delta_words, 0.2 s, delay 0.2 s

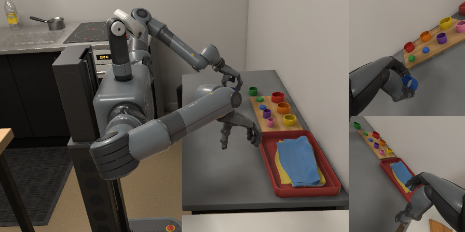R 163 650 907, -1 100 0, 95 1 32, 79, tips 16 -1 124, 28 95 125, 6 95 124, -17 95 121. L 227 755 1488, 0 100 0, -98 0 -18, 33, tips 17 -22 123, 26 -71 124, 6 -70 124, -13 -42 56. Base. Camera 829, -3 51 86, 100 7 0

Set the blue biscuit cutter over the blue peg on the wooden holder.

R right 0 open 1t500501500i500500500m500500500r500500500 L right 33 up 22 near 22 cw 1 close 14t501490498i500506499m500504499r500500500
